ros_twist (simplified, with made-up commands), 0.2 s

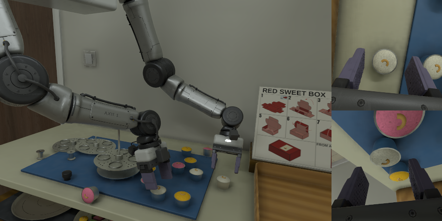R 314 92 72, 34 0 -94, 0 100 0, 64. L 438 295 73, 13 -49 -86, -97 -26 0, 64. Base. Camera 676 -398 426, -56 80 -23, 81 58 4

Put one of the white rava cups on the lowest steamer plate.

right_twist: {linear: {x: -0.001, y: 0.002, z: -0.101}, angular: {x: 0.00, y: 0.00, z: 0.00}}
right_gripper: {position: 0.064}
left_twist: {linear: {x: 0.000, y: 0.000, z: 0.000}, angular: {x: 0.00, y: 0.00, z: 0.00}}
left_gripper: {position: 0.064}
cmd_vel: {linear: {x: 0.000, y: 0.000}, angular: {z: 0.00}}
